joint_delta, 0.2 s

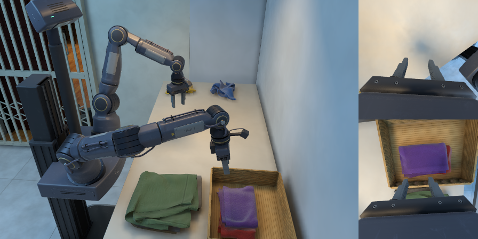R joints 14 55 52 54 -63 84 25, 659 -203 220, 21 0 -98, 0 -100 0, 50. L joints -7 13 -13 101 -19 65 -48, 421 293 214, 0 1 -100, -77 -64 0, 51. Torso joints 485. Base. Camera 581 -1105 973, -10 85 -52, 99 10 -1

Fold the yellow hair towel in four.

R498501500499499501501500 L502500499500501499497500 B500527500
